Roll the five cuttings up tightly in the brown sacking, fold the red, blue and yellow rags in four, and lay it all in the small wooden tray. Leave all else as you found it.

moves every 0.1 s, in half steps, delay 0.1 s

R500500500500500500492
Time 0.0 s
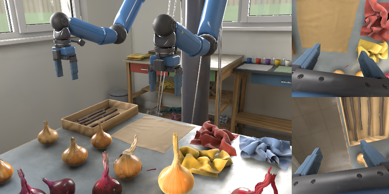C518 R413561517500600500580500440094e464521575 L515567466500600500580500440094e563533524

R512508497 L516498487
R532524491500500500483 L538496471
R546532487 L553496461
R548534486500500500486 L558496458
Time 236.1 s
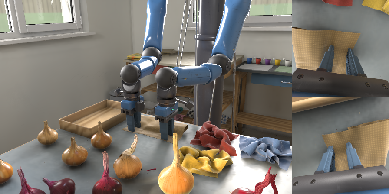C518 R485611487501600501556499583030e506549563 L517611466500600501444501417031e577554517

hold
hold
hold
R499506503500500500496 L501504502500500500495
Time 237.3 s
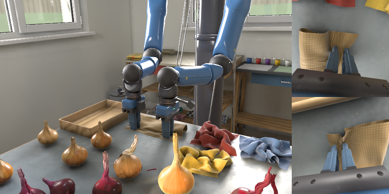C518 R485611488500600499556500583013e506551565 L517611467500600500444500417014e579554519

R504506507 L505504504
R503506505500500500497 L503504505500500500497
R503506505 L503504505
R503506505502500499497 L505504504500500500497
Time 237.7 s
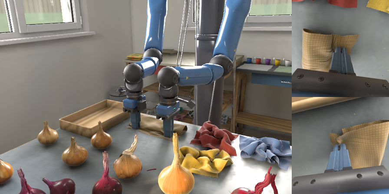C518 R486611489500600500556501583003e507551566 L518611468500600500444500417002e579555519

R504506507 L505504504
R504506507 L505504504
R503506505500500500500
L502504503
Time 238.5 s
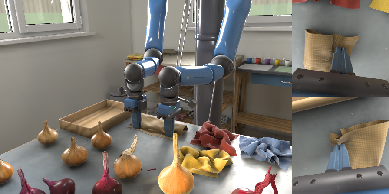C518 R487611490499600499556501583002e507552567 L519611469499600500444500417001e580555520

hold
hold
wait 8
L500506500509500492500
L500506500519500485500
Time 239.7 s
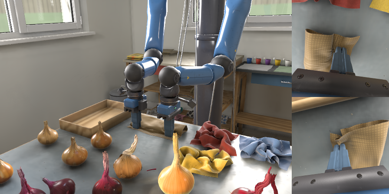C518 R487611490499600499556501583002e507552567 L519611469499600500444500417001e580555520

L500508500522500483500
L500508500522500486510
L499508498515500490507
L498510497507500496510
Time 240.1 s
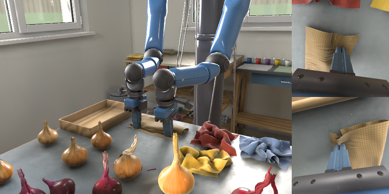C518 R487611490499600499556501583002e507552567 L519611469510598515445518419001e573551513

L500512496
L500510496500500500507
L500510496
L497512495502500499505
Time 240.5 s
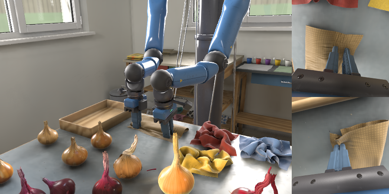C518 R487611490500600499556501583002e507552568 L518610468511598517445520419015e571549511

L497510495500500500500
L497512495498500501506
L498510494497500502500
L500512496495500503506
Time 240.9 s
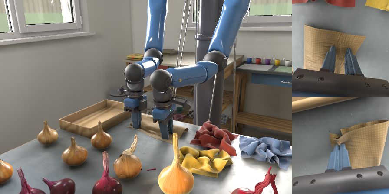C518 R487611490500600499556501583002e507552567 L517610467511598516445519419025e570549510

L497512495495500503500
L497512495497500502500
L501512497493500504500
L502512499490500507500
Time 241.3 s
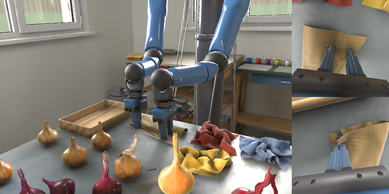C518 R487611490500600499556501583002e507552567 L516611466508599512444514418030e571550512

L503510501488500508500
L502510499488500508500
L502510499490500507500
L503510501490498507500
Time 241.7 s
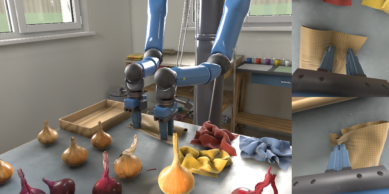C518 R487611490500600500556501583002e507552567 L516611466502600503443503418030e576553516

L503508501493498504500
hold
hold
L503510501500500500497
L504510502500500500493
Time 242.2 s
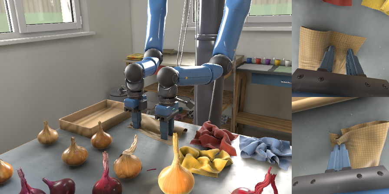C518 R487611490500600500556501583002e507552567 L516611466498600498444498417030e578554518

L505510504
L505510504
L505510504
L502510503498500501494
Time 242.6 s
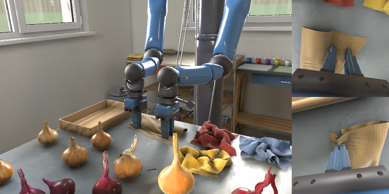C518 R487611490500600500556501583002e507552567 L517611467498600499444498417023e579554519

L505510504
L504510502499500498496
L505510504
L502510503500500500497
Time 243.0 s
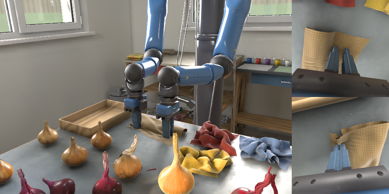C518 R487611490500600500556501583002e507552567 L517611467499600498444498417013e579555519

L505510504
L505510504500500500497
hold
L502510503500500500497
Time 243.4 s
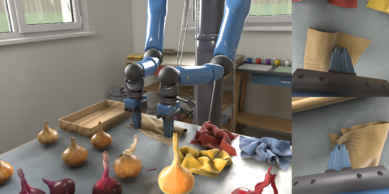C518 R487611490500600500556501583002e507552567 L518611468499600498444498417004e580555520

L503510505
L505508504
hold
L505508504
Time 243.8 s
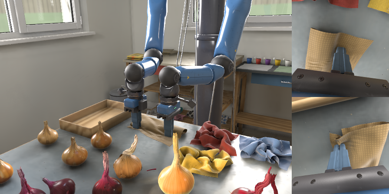C518 R487611490500600500556500583002e507552567 L518611469498600498444497417000e580555521

hold
hold
L501506502
hold
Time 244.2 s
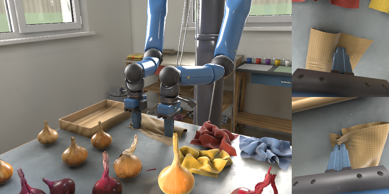C518 R487611490500600500556501583002e507552567 L518611469498600498444497417000e581555521

L501506502502500499500
hold
hold
L500498500502508499510
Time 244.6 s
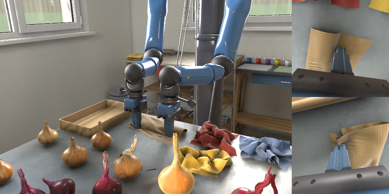C518 R487611490500600500556500583002e507552567 L518611469499600499444498417000e581555521

L499490498502514499515
L497488495502516499500
L495490492502514499521
L490494488501508497500
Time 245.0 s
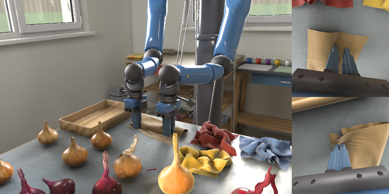C518 R487611490500600500556500583002e507552567 L518609468499600500436499423021e580555520

L487498484501502497505
L485500481500500500500
L485500481500500500506
L486500485
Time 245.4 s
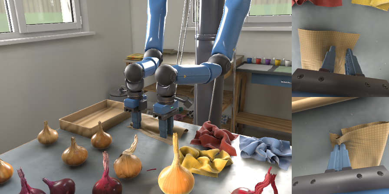C518 R487611490500600500556500583002e507552567 L515609465500600500434500425032e576553517

L488500489
L494502494
L499504498
L500506500
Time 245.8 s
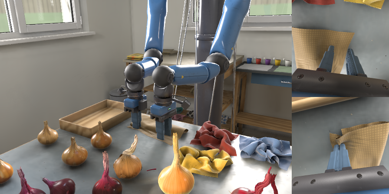C518 R487611490500600500556500583002e507552567 L513609463501600500434501425032e574551514

L500510500
L500512500
L500512500
hold
